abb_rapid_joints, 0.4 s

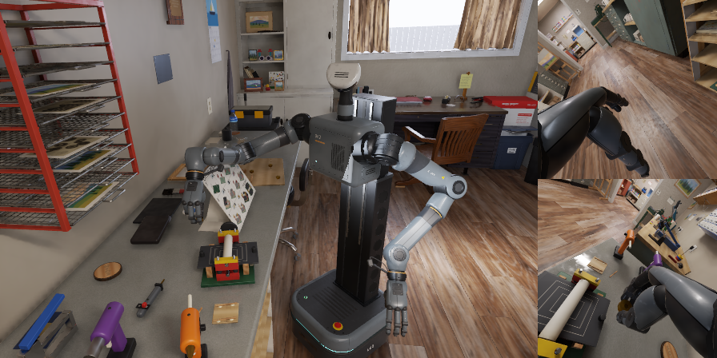R joints 58 36 -37 84 66 -73 -5, 686 -78 963, 0 -1 -100, 65 76 -1, 16, tips 18 29 123, 25 63 125, 6 61 124, -14 43 56. L joints -52 37 -10 116 -21 -43 84, 240 435 634, 0 0 -100, -71 -70 0, 96, tips 17 13 122, 29 -106 123, 6 -107 125, -18 -107 121. Torso joints 605. Base. Camera 1055 927 1568, -51 -76 -41, -82 57 -4
T_ROB_R: MoveAbsJ [57.8,36.1,-36.6,84.0,66.4,-73.5,-5.1], vmax, fine, tool0;
T_ROB_R: g_MoveTo 16.3;
T_ROB_R: Set_thumb [17.8,29.2,123.3];
T_ROB_R: Set_index [25.0,63.2,124.8];
T_ROB_R: Set_middle [5.6,60.6,124.3];
T_ROB_R: Set_ring [-13.5,42.5,56.4];
T_ROB_L: MoveAbsJ [-52.3,37.1,-9.6,115.7,-21.2,-42.6,84.4], vmax, fine, tool0;
T_ROB_L: g_MoveTo 96.0;
T_ROB_L: Set_thumb [16.9,12.7,121.9];
T_ROB_L: Set_index [29.1,-106.0,123.5];
T_ROB_L: Set_middle [5.6,-106.9,124.6];
T_ROB_L: Set_ring [-18.0,-107.0,121.0];
Set_torso [605.0];
Set_base [0.0,0.0,0.0];

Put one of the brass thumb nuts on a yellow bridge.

T_ROB_R: MoveAbsJ [59.2,24.9,-44.1,77.6,57.6,-66.6,1.2], vmax, fine, tool0;
T_ROB_R: g_MoveTo 1.6;
T_ROB_R: Set_thumb [20.7,56.5,113.2];
T_ROB_R: Set_index [24.0,47.7,119.3];
T_ROB_R: Set_middle [5.6,48.4,118.4];
T_ROB_R: Set_ring [-13.3,41.8,57.1];
T_ROB_L: MoveAbsJ [-52.4,37.1,-9.6,115.7,-21.2,-42.6,84.4], vmax, fine, tool0;
Set_base [0.0,-0.1,0.0];
